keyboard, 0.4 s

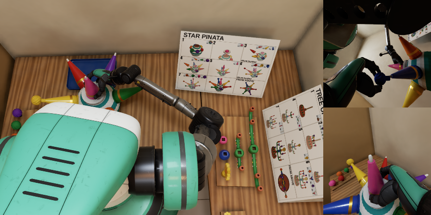R -292 1098 533, -53 75 -39, -60 0 80, 47, tips 15 14 124, 24 75 125, 6 78 125, -10 43 56, -22 42 50. L -382 1115 291, -12 -10 99, -74 68 -2, 28, tips 10 -25 124, 25 -68 125, 6 -67 124, -10 -43 56, -22 -42 51. Base. Camera 1312, 0 92 38, 100 0 0

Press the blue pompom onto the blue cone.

R> x15 L> a2 r2 s4 x15 thumb 1 -8 -4 index 0 4 -1 middle 0 4 -3
